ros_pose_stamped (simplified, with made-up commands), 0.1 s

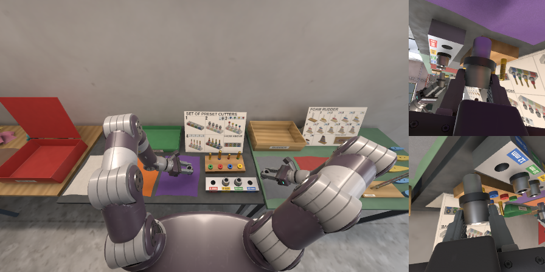R 376 -346 140, 49 56 -67, -75 66 -1, 35. L 405 86 133, 21 -74 -64, 96 27 1, 35. Base. Head 0 48. Camera 22 -1 838, 67 0 -74, 0 -100 0
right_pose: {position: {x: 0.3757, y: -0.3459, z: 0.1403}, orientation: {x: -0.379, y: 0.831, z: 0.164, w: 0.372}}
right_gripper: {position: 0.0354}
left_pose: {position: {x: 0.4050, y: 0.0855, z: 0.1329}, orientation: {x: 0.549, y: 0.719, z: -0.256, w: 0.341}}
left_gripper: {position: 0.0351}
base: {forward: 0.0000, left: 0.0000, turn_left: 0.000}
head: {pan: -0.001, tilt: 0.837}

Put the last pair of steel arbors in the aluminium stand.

right_pose: {position: {x: 0.3439, y: -0.3451, z: 0.1332}, orientation: {x: -0.401, y: 0.821, z: 0.174, w: 0.368}}
right_gripper: {position: 0.0254}
left_pose: {position: {x: 0.3797, y: 0.0589, z: 0.1291}, orientation: {x: 0.578, y: 0.694, z: -0.274, w: 0.331}}
left_gripper: {position: 0.0000}
base: {forward: -0.0001, left: -0.0001, turn_left: 0.000}
